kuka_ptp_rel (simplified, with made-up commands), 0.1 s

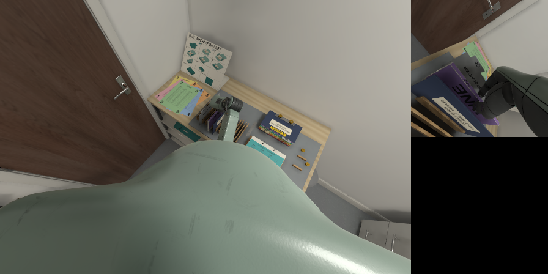R joints 6 14 92 -152 73 102, 677 28 949, 37 -19 -91, 44 90 0, 0, tips 20 44 148, 22 67 150, 8 52 85, -14 49 75. Torso joints 779. Base. Camera 91 11 1737, 42 8 -90, 18 -98 0

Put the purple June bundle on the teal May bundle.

PTP_REL {A1 -0.01, A2 0.60, A3 2.55, A4 -0.35, A5 2.79, A6 1.49}
SET_middle({middle_x 0.0, middle_y 0.1, middle_z -0.9})
SET_ring({ring_x 0.0, ring_y 0.0, ring_z -1.7})
